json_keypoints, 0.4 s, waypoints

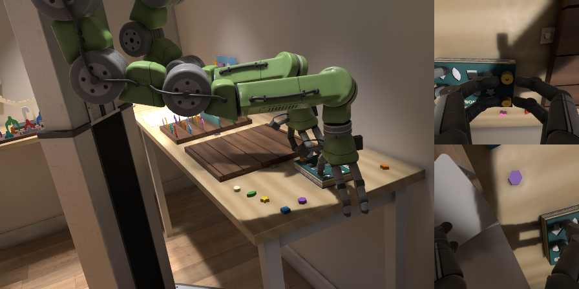R 526 4 0, -1 5 -100, -38 92 5, 126, tips 19 -94 133, 18 94 133, -18 94 133, -18 -94 134. L 434 186 19, 12 8 -99, -59 81 0, 22, tips 19 19 131, 18 -19 130, -18 -18 130, -18 18 130. Base. Camera 593 -839 454, -36 87 -34, 93 33 -16
{"right": {"points": [527.5, -2.5, 119.8, 553.8, -63.8, -3.9, 498.4, 71.2, 3.7], "thumb": [18.7, -93.7, 133.2], "index": [18.4, 94.3, 133.3], "middle": [-18.4, 94.2, 133.4], "ring": [-18.4, -93.8, 133.6]}, "left": {"points": [420.0, 176.1, 137.7, 421.5, 202.7, 18.8, 446.3, 168.7, 19.0], "thumb": [18.9, 19.2, 130.9], "index": [18.4, -18.9, 130.5], "middle": [-18.4, -18.0, 130.4], "ring": [-18.4, 18.4, 130.3]}, "base": [0.0, 0.0, 0.000]}

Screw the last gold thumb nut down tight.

{"right": {"points": [523.5, 0.5, 110.0, 551.0, -67.0, -10.1, 495.6, 68.2, -10.0], "thumb": [18.7, -93.6, 133.2], "index": [18.4, 83.0, 140.0], "middle": [-18.4, 86.0, 138.0], "ring": [-18.4, -94.1, 133.5]}, "left": {"points": [418.8, 176.2, 136.7, 397.8, 192.7, 17.9, 439.9, 193.3, 18.0], "thumb": [18.9, 19.1, 131.0], "index": [18.4, -19.0, 130.4], "middle": [-18.4, -18.2, 130.5], "ring": [-18.4, 18.4, 130.2]}}
